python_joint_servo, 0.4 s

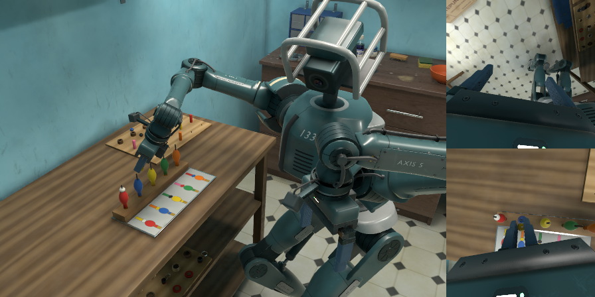R joints 107 37 -100 103 -106 91 97, 534 -191 147, 42 -26 -87, -53 -85 0, 14. L joints 25 127 1 117 133 -98 23, 270 379 281, 0 0 -100, 0 -100 0, 110. Torso joints 244. Base. Camera 611 828 822, -27 -80 -53, -94 33 -2
right.servo_j([1.874, 0.641, -1.738, 1.793, -1.851, 1.597, 1.686])
right.gripper.move(0.014)
left.servo_j([0.429, 2.208, 0.019, 2.046, 2.324, -1.705, 0.393])
left.gripper.move(0.110)
torso.move(0.244)
base.move(0.000, 0.000, 0.000)

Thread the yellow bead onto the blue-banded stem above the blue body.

right.servo_j([1.863, 0.635, -1.742, 1.792, -1.862, 1.587, 1.695])
right.gripper.move(0.000)
left.servo_j([0.430, 2.208, 0.018, 2.046, 2.324, -1.705, 0.393])
